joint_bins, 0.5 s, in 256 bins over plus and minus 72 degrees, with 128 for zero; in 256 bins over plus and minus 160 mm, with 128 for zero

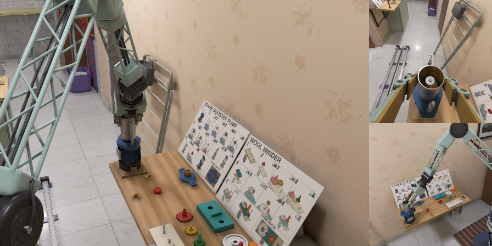R joints -4 41 110 119 24 36, 954 181 250, 58 40 -71, 56 -83 0, 67. Torso joints 156. Base. Camera -425 -557 913, 87 29 -40, 32 -95 0

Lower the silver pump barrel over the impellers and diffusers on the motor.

128 130 128 132 129 124 85 128 128 128 128
